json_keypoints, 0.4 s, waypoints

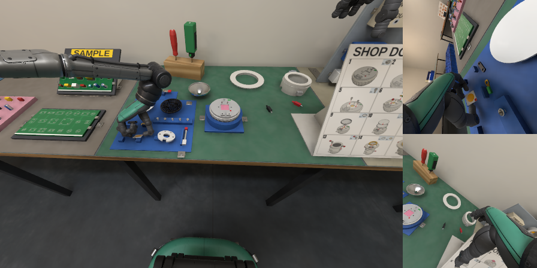R 542 -274 1101, 1 0 -100, 100 0 1, 96, tips 15 -12 123, 21 106 124, 4 106 125, -13 107 122, -28 104 102. L 477 237 790, -46 -6 -88, 13 -99 0, 22, tips 17 -21 106, 17 -72 107, 6 -44 74, -10 -40 66, -22 -39 59. Base. Head 3 37. Camera 192 4 1183, 62 4 -78, 4 -100 -1
{"right": {"points": [541.1, -273.6, 1221.1, 483.8, -273.8, 1100.8, 599.8, -274.2, 1101.5], "thumb": [15.0, -12.1, 123.1], "index": [21.1, 105.7, 124.2], "middle": [4.0, 106.4, 125.3], "ring": [-12.5, 106.8, 121.6], "little": [-28.2, 104.4, 102.2]}, "left": {"points": [532.7, 244.7, 895.7, 480.0, 216.8, 789.5, 474.5, 257.9, 789.5], "thumb": [17.0, -21.3, 106.4], "index": [16.8, -72.1, 107.3], "middle": [6.2, -43.6, 74.3], "ring": [-9.8, -40.2, 66.2], "little": [-21.7, -39.4, 59.5]}, "base": [0.0, 0.0, 0.000], "head": [0.045, 0.652]}

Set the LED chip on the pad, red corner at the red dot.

{"right": {"points": [541.0, -273.5, 1221.2, 483.7, -273.7, 1100.9, 599.7, -274.1, 1101.5], "thumb": [14.9, -12.0, 123.1], "index": [21.1, 105.6, 124.2], "middle": [3.9, 106.3, 125.3], "ring": [-12.6, 106.7, 121.6], "little": [-28.2, 104.3, 102.2]}, "left": {"points": [532.6, 244.7, 895.4, 479.4, 220.4, 789.2, 474.9, 254.2, 789.3], "thumb": [17.0, -26.3, 106.4], "index": [16.8, -67.1, 107.3], "middle": [6.2, -43.6, 74.0], "ring": [-9.8, -40.2, 66.3], "little": [-21.4, -39.5, 59.6]}, "head": [0.046, 0.650]}
